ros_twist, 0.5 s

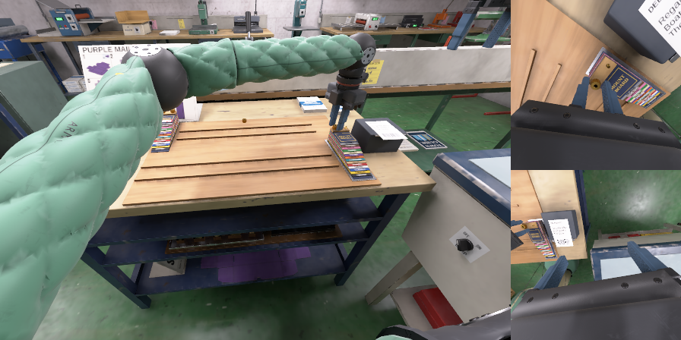R 599 -719 308, 0 0 -100, 0 -100 0, 110. L 665 -432 81, 0 0 -100, -98 -21 0, 25. Camera 142 -29 400, 74 -18 -65, -24 -97 -1

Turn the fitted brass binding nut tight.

right_twist: {linear: {x: 0.000, y: 0.000, z: 0.000}, angular: {x: 0.00, y: 0.00, z: 0.00}}
right_gripper: {position: 0.110}
left_twist: {linear: {x: 0.000, y: 0.001, z: 0.000}, angular: {x: 0.01, y: -0.01, z: 2.07}}
left_gripper: {position: 0.025}
